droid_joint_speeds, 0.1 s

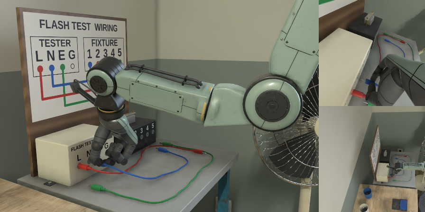R joints -54 13 89 -22 -96 112, 451 386 917, 4 40 -91, 54 -78 -32, 0, tips 22 43 129, 24 67 131, 8 54 76, -13 52 68. Torso joints 797. Base. Camera -323 498 1234, 93 -32 -20, -33 -94 0

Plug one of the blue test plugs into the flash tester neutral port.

[0.03, 0.04, -0.06, 0.01, 0.04, -0.06, 1.00, 0.000, 0.000, 0.000, 0.000, 0.000, 0.000, 0.000, 0.000, 0.000, 0.000, 0.000, 0.000, 0.000, 0.000, 0.000, 0.00]
